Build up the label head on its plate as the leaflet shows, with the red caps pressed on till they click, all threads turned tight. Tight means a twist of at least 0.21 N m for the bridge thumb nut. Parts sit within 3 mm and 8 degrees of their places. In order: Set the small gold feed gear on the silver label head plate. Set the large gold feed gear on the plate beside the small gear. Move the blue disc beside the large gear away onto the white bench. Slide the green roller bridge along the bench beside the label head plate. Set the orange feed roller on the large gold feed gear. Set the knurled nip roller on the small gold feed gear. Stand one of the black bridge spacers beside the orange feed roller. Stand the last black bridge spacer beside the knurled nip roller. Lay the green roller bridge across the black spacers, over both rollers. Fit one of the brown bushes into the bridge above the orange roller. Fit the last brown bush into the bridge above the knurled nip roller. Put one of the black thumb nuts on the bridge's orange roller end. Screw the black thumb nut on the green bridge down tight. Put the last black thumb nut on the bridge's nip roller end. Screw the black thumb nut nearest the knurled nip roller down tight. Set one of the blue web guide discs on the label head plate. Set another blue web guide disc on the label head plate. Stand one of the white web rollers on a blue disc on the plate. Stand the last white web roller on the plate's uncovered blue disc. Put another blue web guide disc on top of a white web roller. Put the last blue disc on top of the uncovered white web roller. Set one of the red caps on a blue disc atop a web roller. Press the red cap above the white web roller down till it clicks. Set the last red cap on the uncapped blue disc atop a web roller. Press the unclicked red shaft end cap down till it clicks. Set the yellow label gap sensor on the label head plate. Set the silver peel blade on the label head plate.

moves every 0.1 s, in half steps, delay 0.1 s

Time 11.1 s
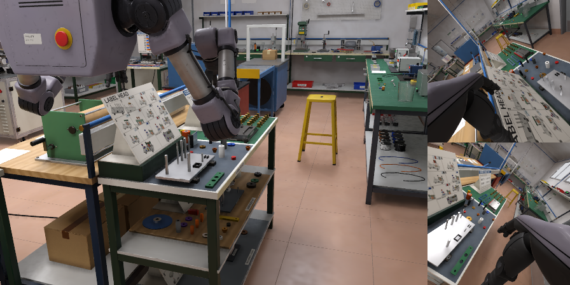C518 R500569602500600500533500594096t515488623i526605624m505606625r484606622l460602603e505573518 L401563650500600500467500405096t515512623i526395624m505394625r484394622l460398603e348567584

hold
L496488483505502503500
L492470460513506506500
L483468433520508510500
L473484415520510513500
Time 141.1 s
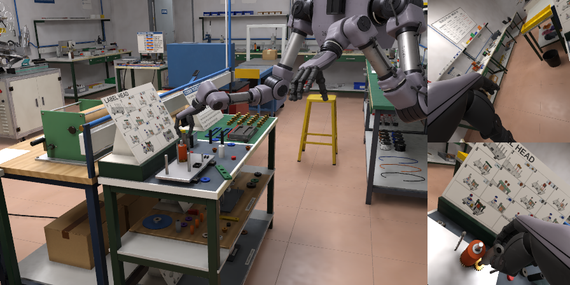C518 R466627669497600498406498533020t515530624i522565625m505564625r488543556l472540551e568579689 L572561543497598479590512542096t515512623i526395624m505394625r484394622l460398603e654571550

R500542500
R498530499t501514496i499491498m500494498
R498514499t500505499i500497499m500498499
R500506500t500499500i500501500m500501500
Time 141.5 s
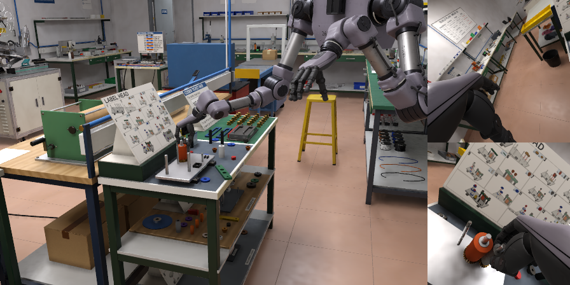C518 R466635669497600498406498533021t515530624i522565626m505565625r488543556l472540551e568579688 L572561543497598479590512542096t515512623i526395624m505394625r484394622l460398603e654571550

hold
Ri500501500m500501500
Rt500499500i500501500
Rt500497500i500503500m500503500
Rt500493500i501506500m500507500r500499503l500499502
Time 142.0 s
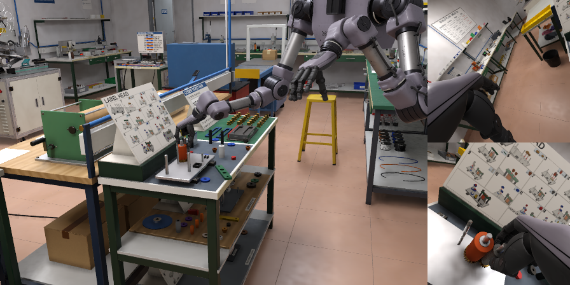C518 R466636668497600498406497533024t515528624i522567626m505566625r488543556l472540551e568579688 L571561543497598479590512542096t515512623i526395624m505394625r484394622l460398603e654571550

Ri500505500m500506500r500499505l501498505
Rt500496500m500503500r500499505l501498506
Rr500499506l500498505
Rr500499505l500499504
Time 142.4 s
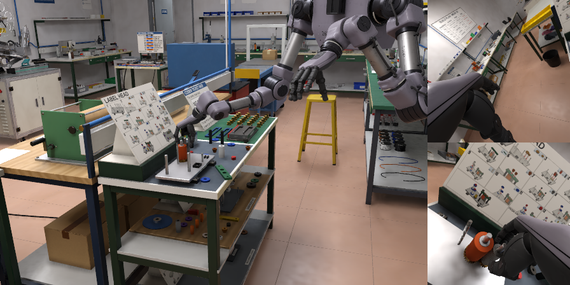C518 R466636669497600498406497533037t515521624i523573626m505573625r488542560l473538555e568579688 L571561543497598479590512542096t515512623i526395624m505394625r484394622l460398603e654571550

Rr500499504
Rl500500502
Rr500500501
Rr500500501
hold
R500496500
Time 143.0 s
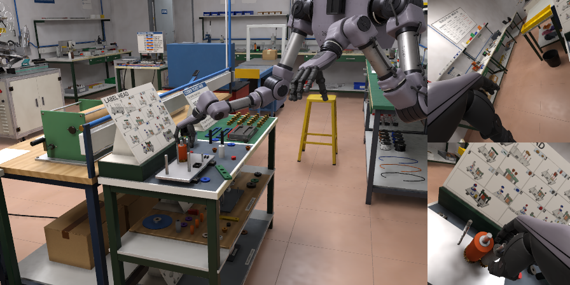C518 R466636669497600498406497533037t515521624i523573626m505572625r489540566l473537559e568579688 L571561543497598479590512542096t515512623i526395624m505394625r484394622l460398603e654571550

R500476500
R500454500
R497442501
R498444499
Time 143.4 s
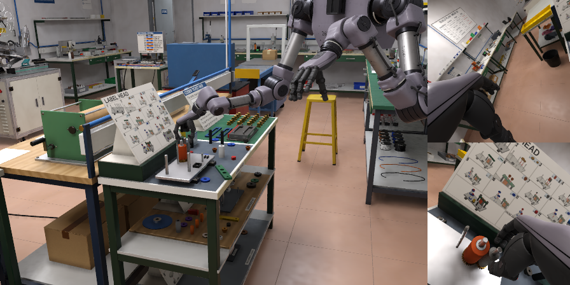C518 R466629669496600498406497533037t515521624i523573626m505572625r489540566l473537560e569579688 L571561543497598479590512542096t515512623i526395624m505394625r484394622l460398603e654571550

R500464500
hold
hold
hold
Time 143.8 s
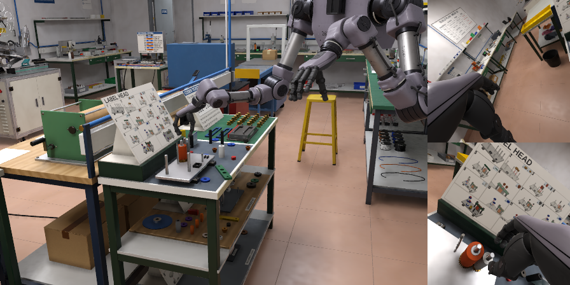C518 R466623669497600498406497533037t515521624i523573626m505572625r489540566l473537560e568579689 L571561543497598479590512542096t515512623i526395624m505394625r484394622l460398603e654571550

hold
Rt500497501i500504501m500496498
Rt500487502i501515502m500483487
Rt500476501i502522501m500476471
Rt501473498i503526498m500477456
Rt501479497i502518497m500487467
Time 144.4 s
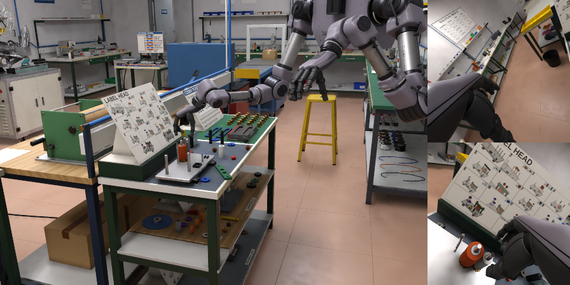C518 R466623669497600498406497533048t514508626i524587628m505555611r489540566l473537560e568579689 L571561543497598479590512542096t515512623i526395624m505394625r484394622l460398603e654571550

Rm500496483
Rm500499494
Rm500501495
R501500503t500506501i500498500
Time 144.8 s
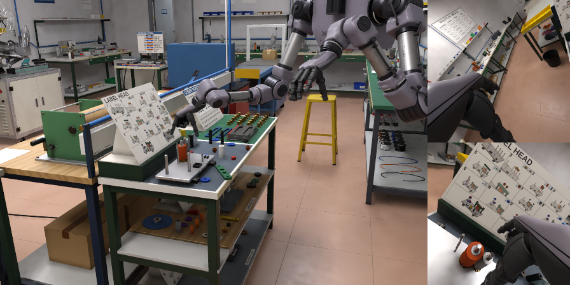C518 R466623669497600498406497533071t515488623i526605625m505543578r489540566l473537560e568579689 L571561543497598479590512542096t515512623i526395624m505394625r484394622l460398603e654571550

R507500519502498501500t500510501i500495501
R514502542503494499500t499512501i499492501
R523506569501492498500t499511499i499491501
R529508586500490500500t500511494i499490500
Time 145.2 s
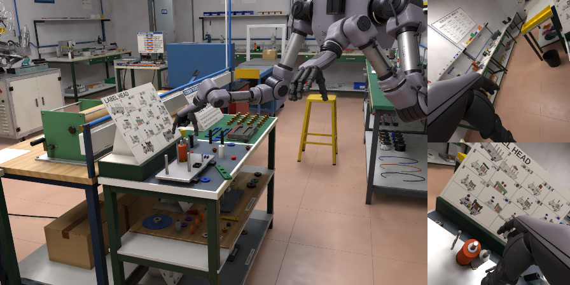C518 R468623673497600499405497531060t515497624i525600626m505544574r489540566l473537560e570579693 L571561543497598479590512542096t515512623i526395624m505394625r484394622l460398603e654571550

R532510596500488500500t500511489i499490495
R535510599500486500500t500511485i499490491
R534508601502486501500t500510489i499491487
R534510601502486501500t500510494i499491488
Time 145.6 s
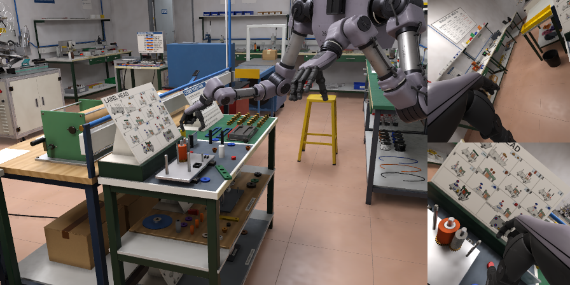C518 R474625692497600499403497523038t515512614i524585621m505544574r489540566l473537560e577578716 L571561543497598479590512542096t515512623i526395624m505394625r484394622l460398603e654571549

R535512599501486498500t500510499i499491493
R535512602501488498500t500506500i499490497
R534512601500488500500t500504500i499490499
R534514601500486500500i499494500
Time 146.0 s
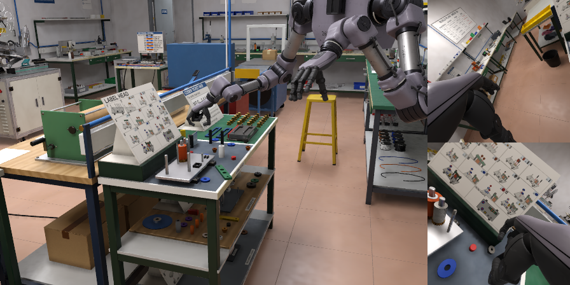C518 R482627713497600500401497514020t515524609i523573610m505544574r489540566l473537560e582566741 L571561543497598480590512542096t515512623i526395624m505394625r484394622l460398603e654571549

R535516599500486500500t501500500i500497500
R534518597502488501500i500499500
R530520585500490500500t500501500
R524520571500490500500t500500499i500497499
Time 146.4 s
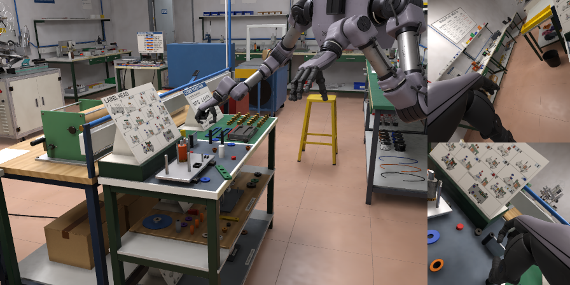C518 R489631734496600500400496504016t516525609i523567610m505544574r489540566l473537560e584549760 L571561543497598480590512542096t515512623i526395624m505394625r484394622l460398603e654571549

R515518547t500501500i500500499
R509518527t500501500i500501500
R504514512500498500500
R501506506i500500501
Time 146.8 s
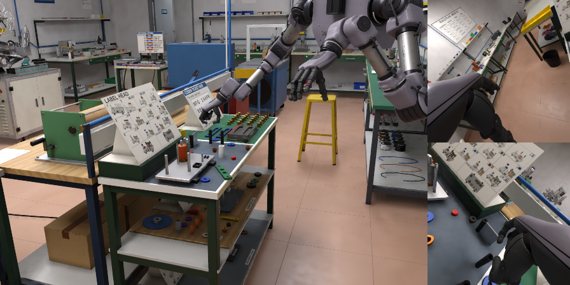C518 R493635745497600500400497499015t516526608i523566609m505544574r489540566l473537560e585544764 L571561543497598479590512542096t515512623i526395624m505394625r484394622l460398603e654571550

hold
hold
hold
R502524501
